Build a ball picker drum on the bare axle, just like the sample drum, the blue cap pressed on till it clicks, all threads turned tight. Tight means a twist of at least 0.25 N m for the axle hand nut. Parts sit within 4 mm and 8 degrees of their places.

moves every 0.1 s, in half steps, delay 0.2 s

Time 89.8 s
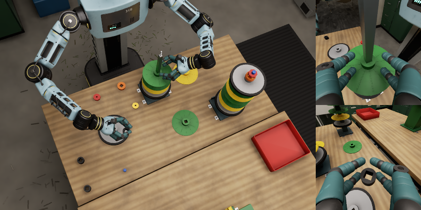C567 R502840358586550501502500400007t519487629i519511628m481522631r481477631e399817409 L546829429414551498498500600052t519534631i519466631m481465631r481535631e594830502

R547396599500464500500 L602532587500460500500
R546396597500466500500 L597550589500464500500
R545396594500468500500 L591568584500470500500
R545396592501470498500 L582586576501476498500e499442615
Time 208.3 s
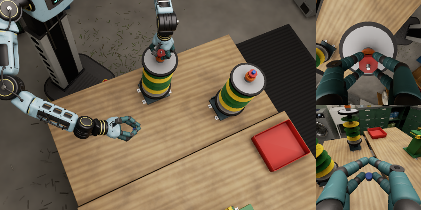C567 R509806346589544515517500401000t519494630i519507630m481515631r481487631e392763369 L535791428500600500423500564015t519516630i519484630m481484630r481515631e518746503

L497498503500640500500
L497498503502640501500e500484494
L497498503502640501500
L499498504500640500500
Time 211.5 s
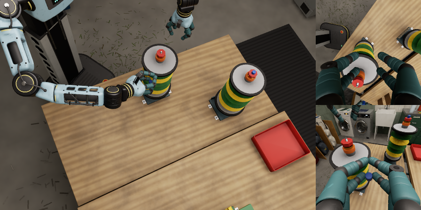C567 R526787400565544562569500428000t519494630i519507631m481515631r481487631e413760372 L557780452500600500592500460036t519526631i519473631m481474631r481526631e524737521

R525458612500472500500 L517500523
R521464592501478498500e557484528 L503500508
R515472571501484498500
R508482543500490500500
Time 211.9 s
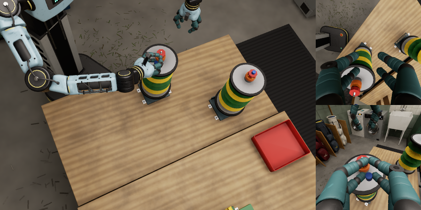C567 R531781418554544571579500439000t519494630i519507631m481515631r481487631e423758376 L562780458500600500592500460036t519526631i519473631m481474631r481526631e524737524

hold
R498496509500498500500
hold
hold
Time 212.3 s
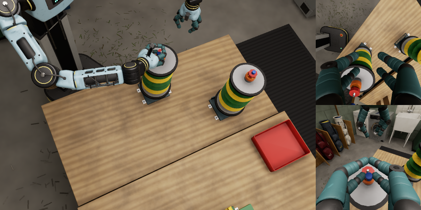C567 R532779423551544574582500443000t519494630i519507631m481515631r481487631e427756378 L562780458500600500592500460036t519526631i519473631m481474631r481526631e524737524

L497498500
Ri500497498
R496498499
R494500498
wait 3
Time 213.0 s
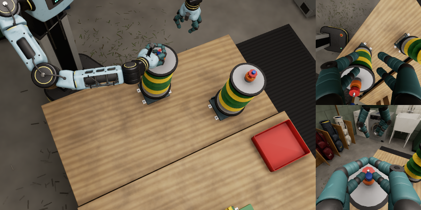C567 R532779423551544574582500443000t519494630i519507630m481515631r481487631e426757378 L562780458500600500592500460036t519526631i519473631m481474631r481526631e524737524

hold
R504500511502500501500
R510502522502500504500
R516502530
R515502529502500504500
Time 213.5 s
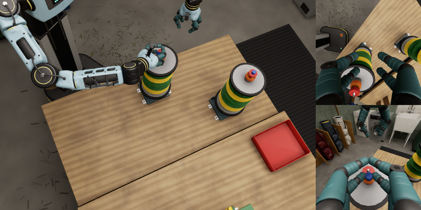C567 R532779424551544574582501443000t519494630i519507630m481515631r481487631e427757379 L562780458500600500592500460036t519526631i519473631m481474631r481526631e524737524

R510502522
R504504514
R499506507
R497506503
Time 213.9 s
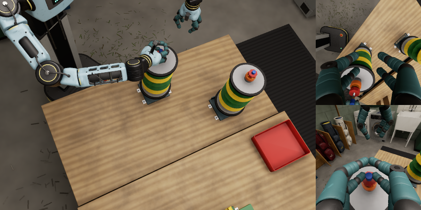C567 R535780428550544575582503443000t519494630i519507630m481515631r481487631e430757381 L562780458500600500592500460036t519526631i519473631m481474631r481526631e524737524

R499506502
R499506502
R497506503
R497506503
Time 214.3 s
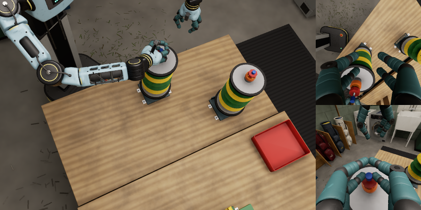C567 R535781429550544574582503443000t519494630i519507630m481515631r481487631e431757381 L562780458500600500592500460036t519526631i519473631m481474631r481526631e524737524

R496506502
R497508500
hold
hold
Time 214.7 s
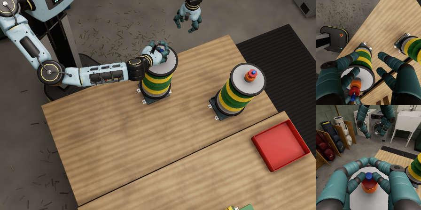C567 R535782429550544574582503443000t519494630i519507630m481515631r481487631e431758382 L562780458500600500592500460036t519526631i519473631m481474631r481526631e524737524

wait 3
R496500502
hold
R496502502t500498501i500501500m500496499r500503499
R497502500t500491501i500508501m500501500r500498499
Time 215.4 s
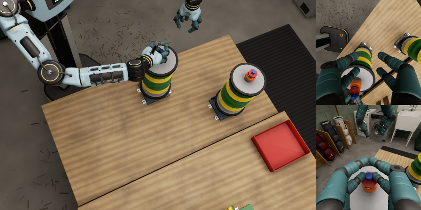C567 R535783429550544574582503443000t519494630i519507630m481515631r481487631e431758382 L562780458500600500592500460036t519526631i519473631m481474631r481526631e524737524

Rt500487501i500512501m500504500r500494500
R497498500t500489500m500504500
R496492499m500504500r500496500
R497484497t500498500m500502500
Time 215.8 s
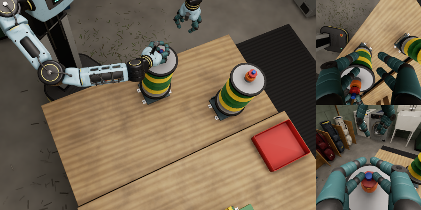C567 R535783429550544574582503443015t519484631i519515631m481517631r481484631e431759382 L562780458500600500592500460036t519526631i519473631m481474631r481526631e524737524

R497478497i500501500
R497476497t500505500i500494500m500495500r500505500
R497478500i500494500
R497484500t500505500i500494500m500495500r500505500
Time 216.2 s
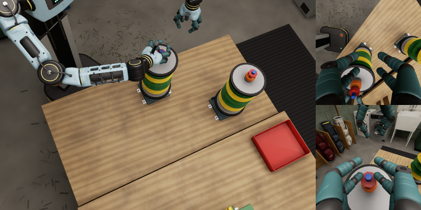C567 R535781429550544574582503443022t519481631i519519631m481519631r481481631e431757382 L562780458500600500592500460036t519526631i519473631m481474631r481526631e524737524

Rt500505500i500494500m500495500r500506500
Rt500505500i500494500m500495500r500505500
R496500502t500505500i500494500m500495500r500505500
R496504502t500505500i500494500m500495500r500506500
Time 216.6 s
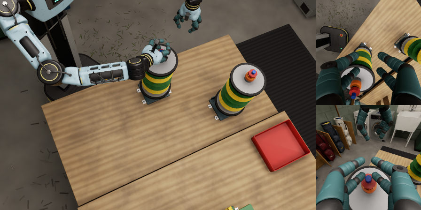C567 R535779428550544574582503443008t519487631i519512631m481513631r481488631e431757381 L562780458500600500592500460036t519526631i519473631m481474631r481526631e524737524

R496506502t500505500i500495500m500495500r500506500
R497508500t500505500m500495500
R497508500t500507497i500488494m500489495r500511495
R497510500t500511494i500482490m500483491r500517491
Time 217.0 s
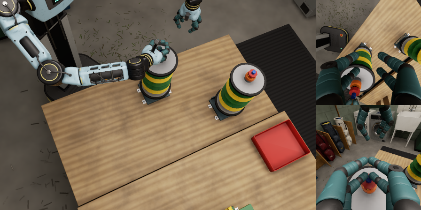C567 R535780429550544574582503443000t519493631i519507632m481508631r481493632e431757381 L562780458500600500592500460036t519526631i519473631m481474631r481526631e524737524

R496510502t500505498i500492496m500493497r500507497
R496512502t500504499i500493498m500495498r500506498
R497518503t500503499i500494498r500505498
R500522503m500495498r500505498
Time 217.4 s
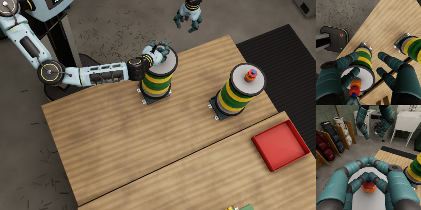C567 R536781429550544574582503443000t519494631i519506631m481506631r481495631e431758382 L562780458500600500592500460036t519526631i519473631m481474631r481526631e524737524

R500522503t500503498i500494497m500495498r500504498
Rm500496498
hold
Ri500495497r500503498
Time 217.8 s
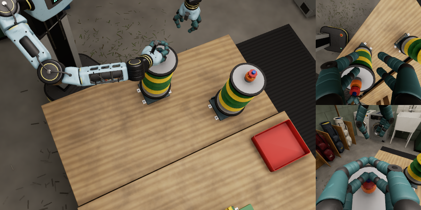C567 R535781429551543574582502443000t519494631i519506632m481506631r481495631e431758382 L561779458501600500592499460036t519526631i519473631m481474631r481526631e524737524

Rt500503498m500497498
R499520502t500503499
R497514500t500502499
R497504497r500503499
R495496496t500501499i500497498m500499500r500500499
R497490497t500494500i500505500m500507501r500492501
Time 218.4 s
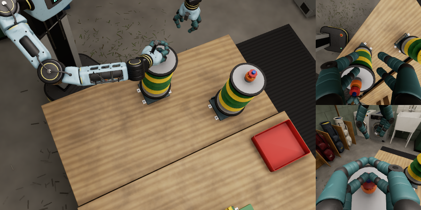C567 R535781429550544574582503443000t519493631i519506631m481507630r481495630e431758382 L562780458501600500592500460036t519526631i519473631m481474631r481526631e524737524

R496486499t500487500i500514500m500515501r500484501
Rt500485500i500516500m500517501r500483501
Rt500490501m500512501
Rt500496500i500506500m500505500r500495500
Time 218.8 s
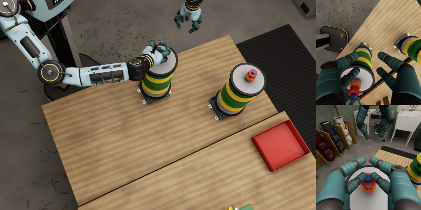C567 R536780428550544574582503443017t519482631i519516631m481518631r481483631e431758382 L562780458500600500592500460036t519526631i519473631m481474631r481526631e524737524

R497496500m500501500
Rm500499500
R498502499r500501500
R497508500t500501500
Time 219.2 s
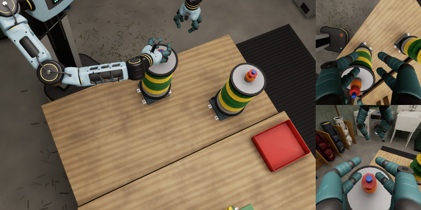C567 R535779428550544574582503443027t519478631i519521631m481523631r481477631e431757382 L562780458500600500592500460036t519526631i519473631m481474631r481526631e524737524

R496514502m500499500e503500503
R496518502i500499500
R496518502t500504500i500496500m500495500r500504500
R497514500
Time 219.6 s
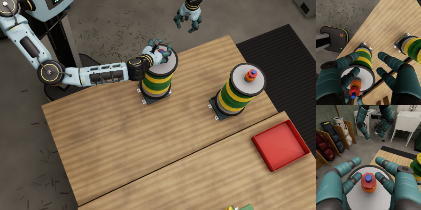C567 R535781429550544574582503443026t519479631i519521631m481522631r481478631e431758382 L562780458500600500592500460036t519526631i519473631m481474631r481526631e524737524

R497508500t500504500i500496500m500495500r500504500
Rt500504500i500496500m500495500r500504500
Rt500504500i500496500m500495500r500504500
Rt500504500i500496500m500495500r500504500
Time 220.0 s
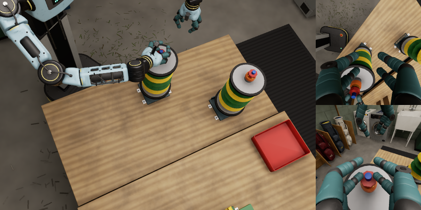C567 R536783428550544574582503443017t519484631i519517631m481516631r481482631e431758382 L562780458500600500592500460036t519526631i519473631m481474631r481526631e524737524

Rt500504500i500496500m500495500r500504500
Rt500504500i500496500m500501500r500499500
Rt500504500i500496500m500501500r500499500
R496496502t500504500i500496500
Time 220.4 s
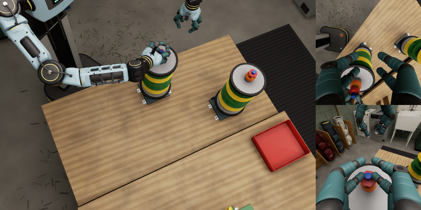C567 R535783428550544574582503443007t519489631i519512631m481514632r481484631e431758382 L562780458500600500592500460036t519526631i519473631m481474631r481526631e524737524

R496494502t500504500i500496500
R496492502t500504500i500496500
R497492500t500501500i500499500m500497499r500502499
Rt500502499i500496498m500493498r500506498
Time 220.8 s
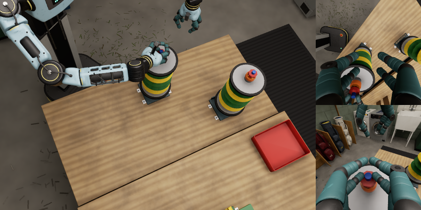C567 R535783429550544574582503443000t519493631i519508631m481515632r481483631e431758382 L562780458500600500592500460036t519526631i519473631m481474631r481526631e524737524

Ri500496498
Rr500505499
hold
hold
R494498500t500499500i500500499m500498499r500503499
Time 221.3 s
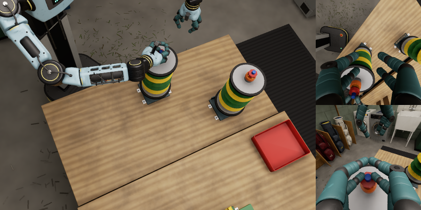C567 R536782429550544574582503443000t519494631i519507630m481513631r481485631e431758382 L562780458500600500592500460036t519526631i519473631m481474631r481526631e524737524

R494494498t500489501i500510501m500507500r500494500
R489484491t500478501i500522501m500517500r500485500
R481472479t500476500i500524501m500519500r500483500
R465464454
R448460432r500493500
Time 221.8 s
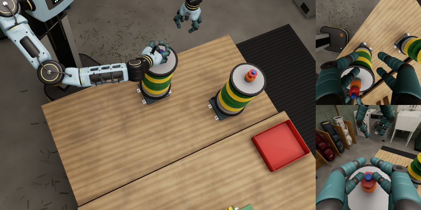C567 R535781428550544574582503443024t519479632i519520631m481522631r481477631e430757381 L562780458500600500592500460036t519526631i519473631m481474631r481526631e524737524

R435462410
R429466402e439486458
R435474413e448486466
R449480430
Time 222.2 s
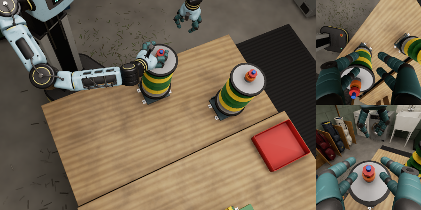C567 R527775417550544574582503443049t519467631i519533631m481533631r481468631e421755374 L562780458500600500592500460036t519526631i519473631m481474631r481526631e524737524

R469488460
R484494481
hold
hold
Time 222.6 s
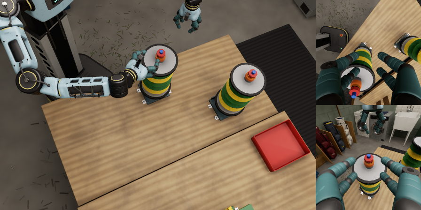C567 R520772406550544574582503443049t519467631i519533631m481533631r481468631e415754371 L562780458500600500592500460036t519526631i519473631m481474631r481526631e524737524

hold
hold
hold
hold
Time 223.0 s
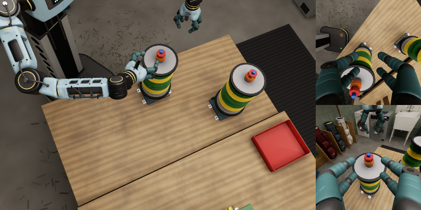C567 R520772406550544574582503443049t519467631i519533631m481533631r481468631e415754371 L562780458500600500592500460036t519526631i519473631m481474631r481526631e524737524

hold
hold
hold
hold
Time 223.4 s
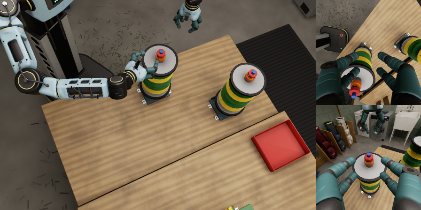C567 R520772406550544574582503443049t519467631i519533631m481533631r481468631e415754371 L562780458500600500592500460036t519526631i519473631m481474631r481526631e524737524

hold
hold
hold
hold
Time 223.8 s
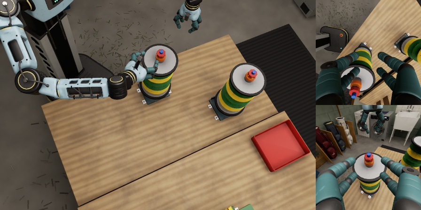C567 R520772406550544574582503443049t519467631i519533631m481533631r481468631e415754371 L562780458500600500592500460036t519526631i519473631m481474631r481526631e524737524

done
